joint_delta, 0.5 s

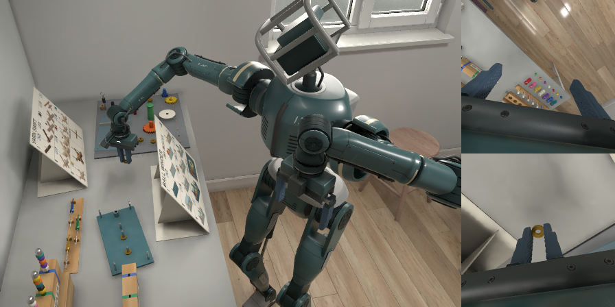R joints 91 86 -120 83 -86 62 -34, 353 -573 870, 0 0 -100, 51 -86 0, 19. L joints 139 57 -106 110 -57 106 -124, 358 260 1247, 0 0 -100, -4 100 0, 110. Torso joints 453. Base. Camera 926 625 1932, -54 -56 -63, -73 68 2

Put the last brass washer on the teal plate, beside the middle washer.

R509352489523496495669482 L500500500499500500500500 B500500500
